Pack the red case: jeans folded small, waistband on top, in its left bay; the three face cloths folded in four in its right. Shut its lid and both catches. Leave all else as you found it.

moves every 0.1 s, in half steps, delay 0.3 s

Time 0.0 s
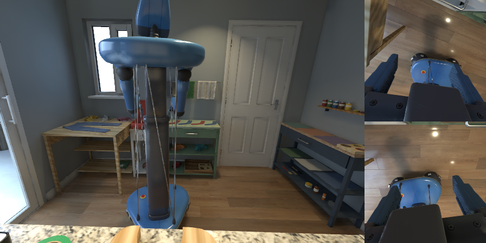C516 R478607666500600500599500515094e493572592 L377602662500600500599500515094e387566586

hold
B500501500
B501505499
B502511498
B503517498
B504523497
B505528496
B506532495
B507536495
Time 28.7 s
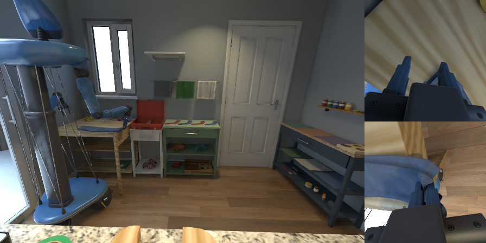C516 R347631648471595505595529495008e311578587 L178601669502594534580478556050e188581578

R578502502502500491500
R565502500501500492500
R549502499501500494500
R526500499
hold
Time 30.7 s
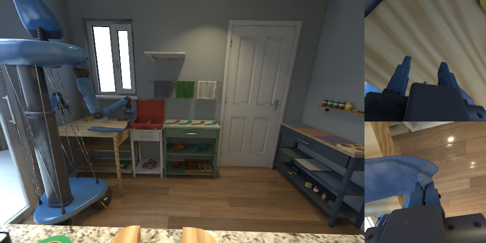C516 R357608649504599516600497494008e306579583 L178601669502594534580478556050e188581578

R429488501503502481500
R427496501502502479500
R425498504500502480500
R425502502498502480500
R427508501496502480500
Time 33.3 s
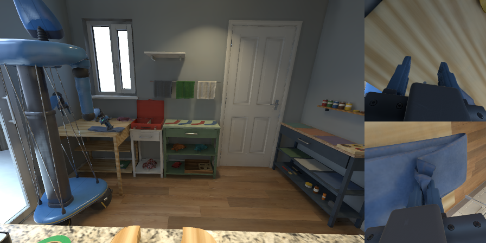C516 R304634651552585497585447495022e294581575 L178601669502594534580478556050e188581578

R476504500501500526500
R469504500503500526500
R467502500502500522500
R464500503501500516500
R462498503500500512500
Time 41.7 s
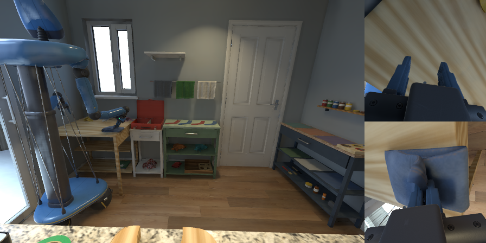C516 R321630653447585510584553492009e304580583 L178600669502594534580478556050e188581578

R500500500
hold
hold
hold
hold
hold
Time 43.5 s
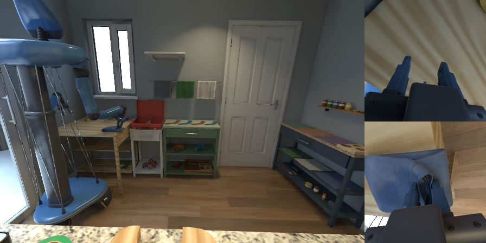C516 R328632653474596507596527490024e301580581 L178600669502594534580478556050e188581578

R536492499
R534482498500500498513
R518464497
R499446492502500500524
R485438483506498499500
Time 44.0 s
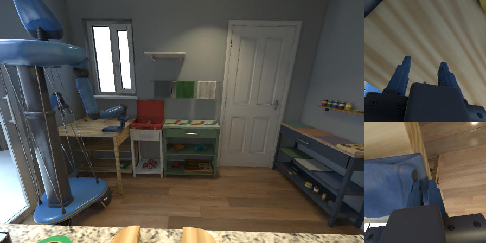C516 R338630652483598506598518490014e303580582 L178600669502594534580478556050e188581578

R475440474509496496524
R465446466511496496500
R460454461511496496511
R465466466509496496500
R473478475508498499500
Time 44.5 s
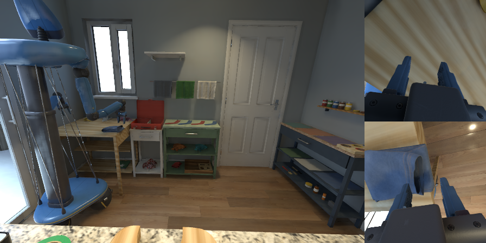C516 R333615647485598512599516493054e299581576 L178601669502594534580478556050e188581578

R485490484
R495498495
R500500500500500500500
hold
R500500500 B500499500
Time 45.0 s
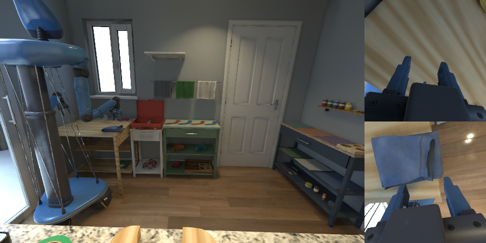C516 R327610641487598518599514495063e293581568 L178600669502594534580478556050e188581578

B499493500
B499481501
B498468501
B498459502
B497456502
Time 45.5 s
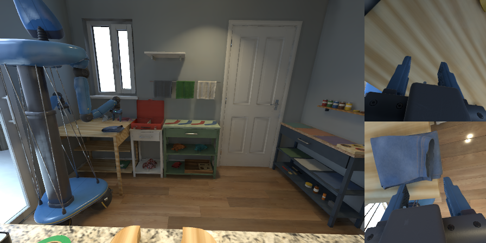C516 R329609641488598518599513495063e297581568 L181601668503594534580477556050e191581578

B498459501
B498468501
B499481501
hold
B500501500
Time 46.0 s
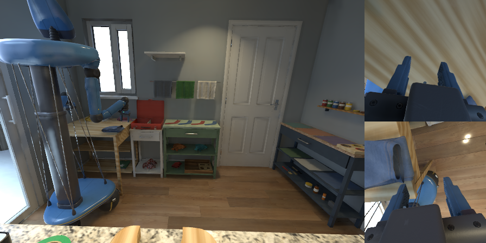C516 R353610638486597518599515496063e318581565 L204600665501594534580478556050e213581575

B500500500
B500497500
B500496500
B499495500
B499494500
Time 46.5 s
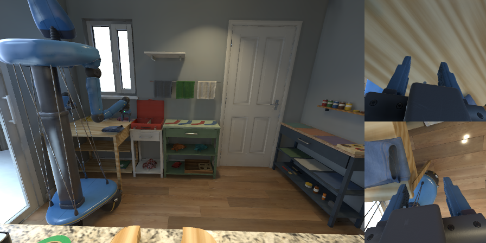C516 R352609639487598518599513496063e320581565 L203601665502594534579478557050e214581574

B500493500
B500493500
B500493501
B499492501
B499491500
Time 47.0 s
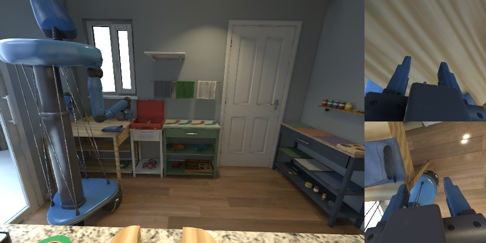C516 R356610638487598518599514496063e324581565 L207601664502594534579478557050e218581574

B499491500
B500491500
B500490500
B499490500
B499490501
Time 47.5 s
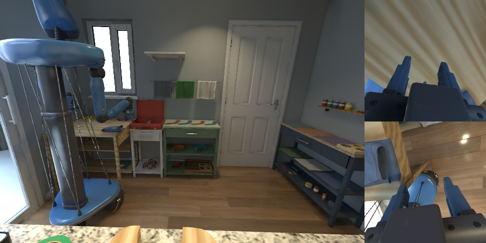C516 R361610637487597518599514496063e328581564 L212600664502594534579478557050e222581573

B499489501
B500489500
B500489500
B499490501
B499490501
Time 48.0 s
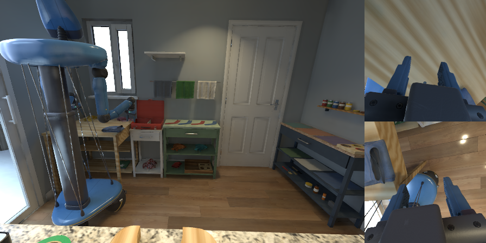C516 R367610637487597518599514496063e334581564 L218600663502594534579478557050e228581572

B499490500
B500490500
B499491500
B499491500
B500492500
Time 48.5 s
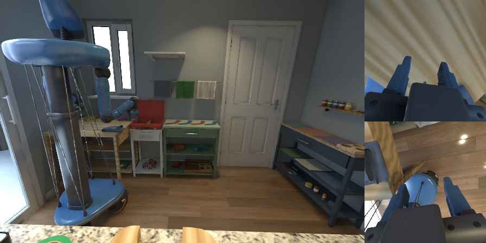C516 R372610636487598518599514496063e339581563 L223600662502594534579478557050e234581572

B500492501
B500493501
B499494500
B500495500
B500496500
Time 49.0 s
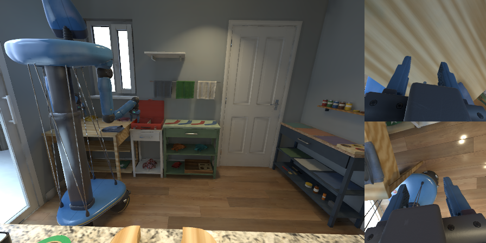C516 R377610636487598518599514497063e344581563 L227601662502594534579478557050e238581571

B500496500
hold
B500498500
hold
hold
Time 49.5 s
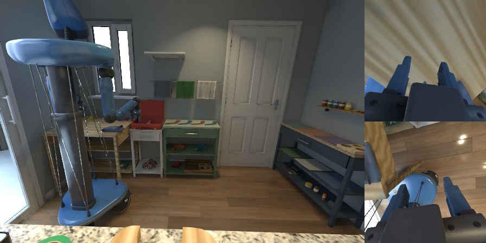C516 R379610636487598518599514497063e346581562 L230601661502594534579478557050e240581571

hold
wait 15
R500502500 L500502500
R500510500e500510500 L500510500e500510500
R500526500e500528500 L500526500e500528500
R500540500e500540500 L500540500e500540500
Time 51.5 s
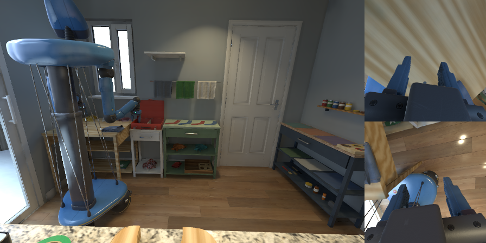C516 R379610636487598518599514497063e346581562 L230601661502594534579478557050e240581571

R500550500e497542496 L500550500e501542496
R500550500e497540496 L500550500e501540496
R500542500e500540498 L500542500e500540498
R500538500e500540500 L500538500e500540500
R500534500e500540502 L500534500e500540502
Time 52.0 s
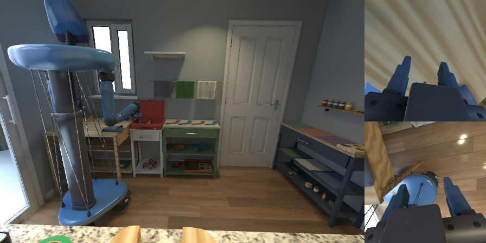C516 R379621636487598518599514497063e346590562 L230612661502594534579478557050e241590570

R500522500e503538506 L500522500e499538506
R500508500 L500508500
hold
hold
hold
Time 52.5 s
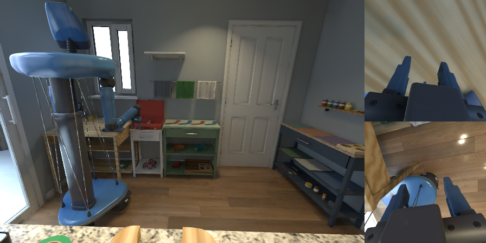C516 R379628636487598518599514497063e346600563 L230619662502594534579478557050e240600571

hold
R487506505501502508505 L514500499498506502497
R473512509505502515513 L530500497496512503500
R461518511506502523500 L544500496497516505500
R452520515508504531521 L554502496495520507500
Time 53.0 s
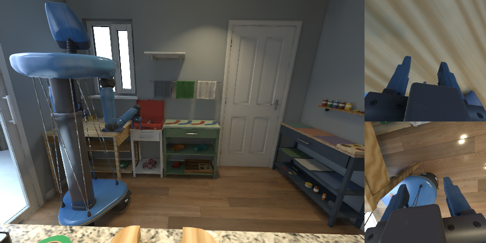C516 R378629636485597518599516496063e346599562 L231619661502594534580479556050e240599571

R450520517510506533500 L560504495493524507500
R452518517510504533529 L560506495493524505500
R454516517510504533500 L558506493495524505483
R458512516508504533530 L558506493495524505479
R464510513502502532500 L558508493495522505500
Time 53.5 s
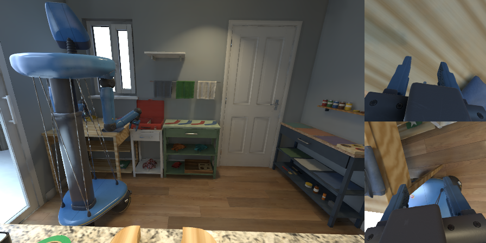C516 R366634641460588527591542495063e345599560 L245620660502596529591486540047e240599572

R468508512498498531500 L558508493493522505495
R470508512494496532500 L560508493493524505500
R474506511492494532500 L558510493495524505500
R476504511490494532500 L559514491495520505500
R474502511490494532500 L563516490495518505496
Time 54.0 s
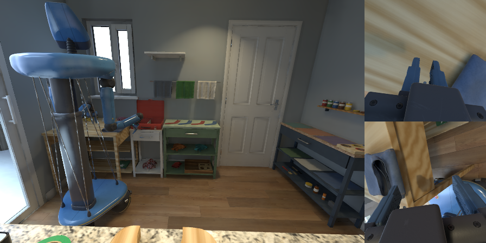C516 R356637644436572528574568495093e347599563 L262622658502597523598494520021e242599575

R470502512492494532500 L563524490494516503500
R464502513492494532500 L559532489494514501500
R450500513495490529500 L545540490494512501500
R437500514499486527500 L529546493494508501500
R437500514500486522500 L515544495496504501500
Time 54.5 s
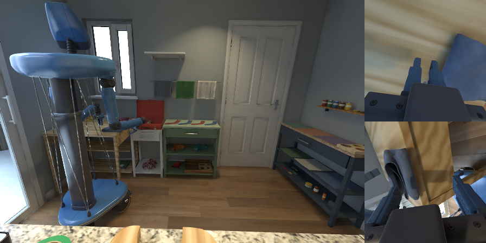C516 R347638648416550518550586492093e352599572 L278628655501598518600499503017e244599578

R445500510501488516500 L506538497498502498500
R467498506501494508500 L502522498
L500506500
L500500500
hold
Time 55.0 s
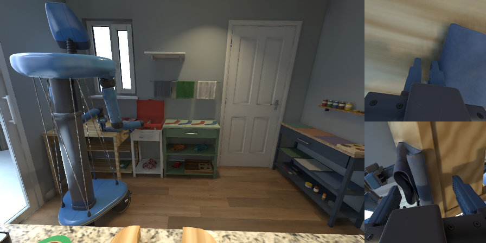C516 R333638651406534508534594496093e354599577 L282639654501599514600499499017e244599578

hold
R500498500 L506500499
R500494500 L514500499
R500492498 L524500500
R500492498 L528500499
R500492500 L530500498
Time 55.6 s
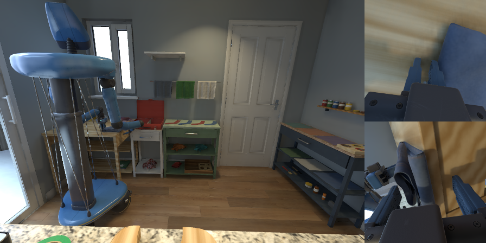C516 R333638651406534509534594496093e354599576 L283639654501599514600499499017e245599578

R500492500 L530500498
L530500498
R498496500 L528500499
L522500498
L518502499
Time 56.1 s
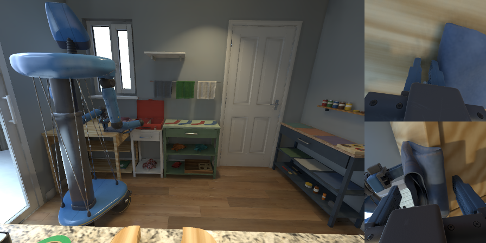C516 R333636651406534509534594496093e353599576 L291639653501599514600499499017e247599581

L510500500
hold
hold
hold
hold
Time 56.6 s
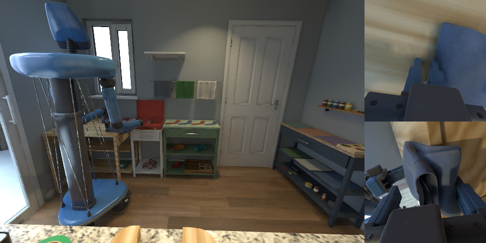C516 R333635651406534509534594496093e353599576 L296639653501599514600499499017e249598582

R500500500500500500481
hold
hold
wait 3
R500498500500500500482
R500500500
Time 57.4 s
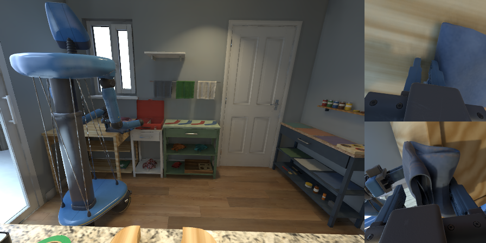C516 R333635651407534509534594496074e353599576 L296639653501599514600499499017e249598582

R500502500500500500479
R498504500
R498504500500500502490
R500504498500500502490
R500504498500500500490
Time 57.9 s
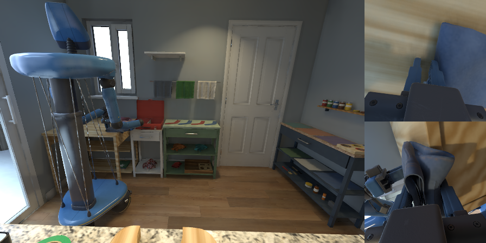C516 R333636651407535509534594496040e353599576 L296639653501599514600499499017e249598582

R498504498500500500490
R498502500
R498500500500500500503
R500500500500500500478
hold
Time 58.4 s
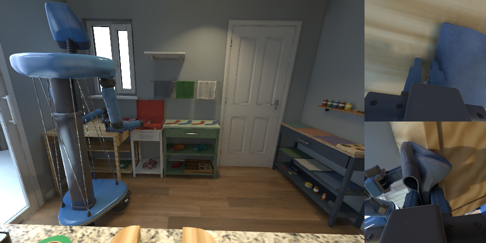C516 R333637651406534509534594497022e353599576 L296639653501599514600499499017e249598582

hold
hold
hold
hold
hold
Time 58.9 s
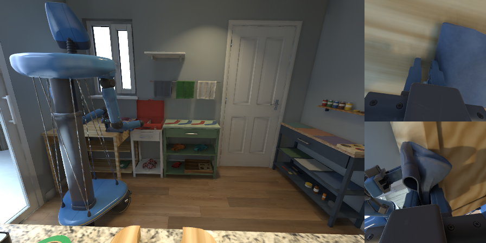C516 R333637651406534509534594497016e353599576 L296639653501599514600499499017e249598582

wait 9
R496484501 L494494501
R492464501500502500500 L486486501502502502500
R489444506500506498500 L478476502502504502500
R489430508500510498500 L474472503502506502500
R488422514500514500500 L474470505504506501500
R489420518500516500500 L475470507504508501500
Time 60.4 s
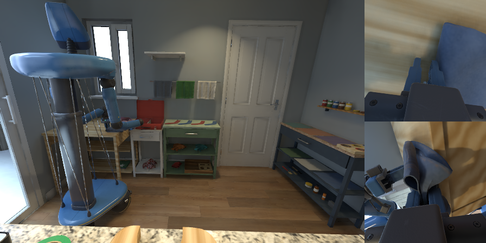C516 R332632651407535510535594496016e352599574 L294637653501599515600500498017e248599582

R492428524500516498500 L473472509504512499500
R497442525500518498500 L473472509506514499500
R501454528500524500500 L474472511506514501500
R505462529500528500500 L474470515506514501500
R512468532500528500500 L475470517506514501500
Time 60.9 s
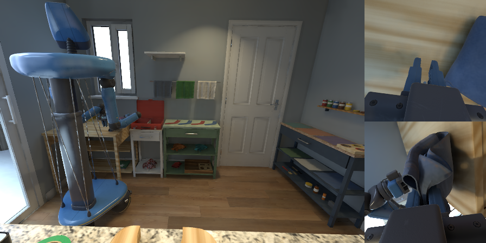C516 R329612656410538522537592491016e350599570 L286629655502598519599500489017e246599580

R517472536498528500500 L475470517506514501500
R519474539498530500500 L477472517506514501500
R522476541498530498500 L479474518506514499500
R524478540498530498500 L483476519506516499500
R524480542500530498500 L485476519506516501500
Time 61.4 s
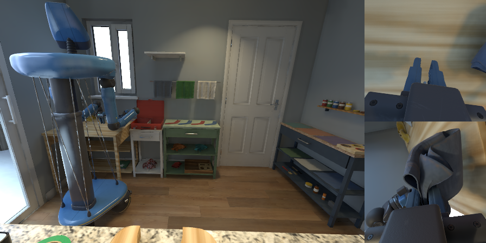C516 R332603665419539544535592481016e349599568 L279620660505597524597501476017e245599581

R524484542500530498500 L491478518506514501500
R526488542498530500500 L497480517506514499500
R524492542498530500500 L499482516506514499500
R524496540500530500500 L501484516508514499504
R524498540500530500500 L503484516506514497500
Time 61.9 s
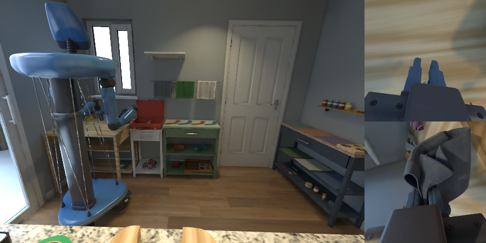C516 R339598677435542564530591471016e350599569 L276614665509595528593502462017e245598584

R524498540498530500500 L503484516506514497506
R524498542498530500500 L503484516506516497500
R524498544498530500500 L503484516506516497509
R524498544498530500500 L503486518506514497500
R524498542498530500500 L503488518506514497500
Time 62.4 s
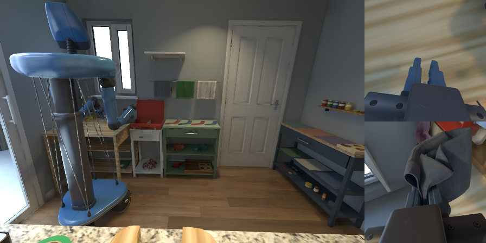C516 R345597687453543577522590463016e350599570 L276610669515594532587503451017e246598587

R524498542500530500500 L503488518506514497500
R524498542500530500500 L503486518506514497505
R526500544498530502500 L503488518506516497500
R527498546498530502500 L503490518506516497500
R527498546500530500500 L505492517504514497500
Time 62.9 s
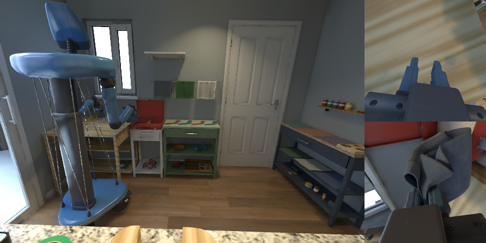C516 R352597701479544587511590457016e350599577 L277606674523591534579503438031e246597591

R524498542500528500500 L505492517504514497504
R521498535500524500500 L505494513506512497500
R515498526500518500500 L504496509504508497500
R508498513500512502500
R503496504
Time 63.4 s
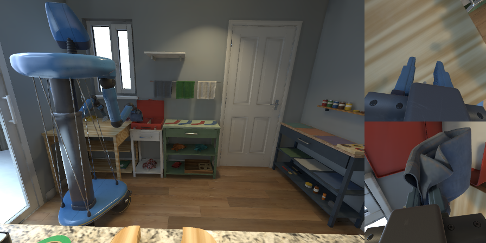C516 R360597713502545589499589455016e350597586 L279604679530589534569504428035e246596595

hold
hold
hold
hold
hold
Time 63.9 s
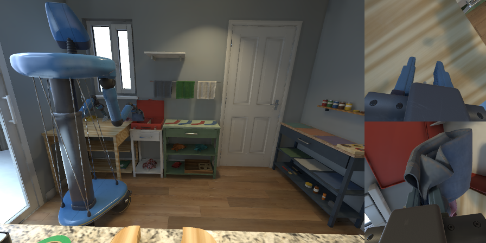C516 R361597716508545589496589455016e350597588 L279604680532588534567504426035e246596595

hold
hold
hold
hold
hold
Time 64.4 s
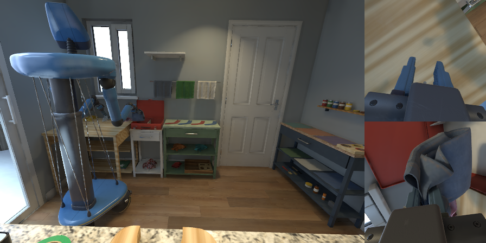C516 R361597716508545589496589455016e350597588 L279604680532588534568504426035e246596595

hold
hold
hold
hold
hold
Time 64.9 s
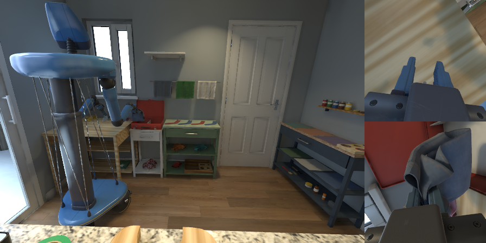C516 R361597716508545589496589455016e350597588 L279604680532588534568504426035e246596595

hold
hold
hold
hold
hold
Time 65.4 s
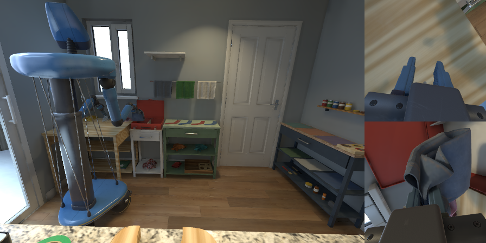C516 R361597716508545589496589455016e350597588 L279604680532588534568504426035e246596595

hold
hold
hold
hold
hold
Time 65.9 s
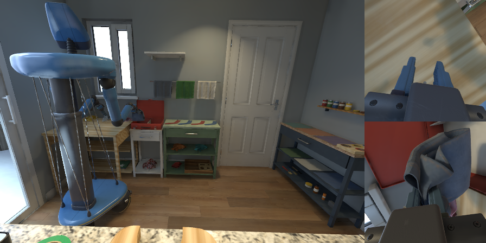C516 R361597716508545589496589455016e350597588 L279604680532588534568504426035e246596595

hold
hold
hold
hold
hold
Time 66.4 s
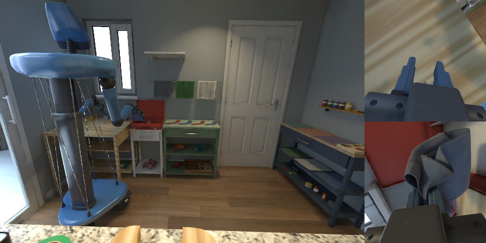C516 R361597716508545589496589455016e350597588 L279604680532588534568504426035e246596595

hold
hold
hold
R503500514
R503500530498500502500
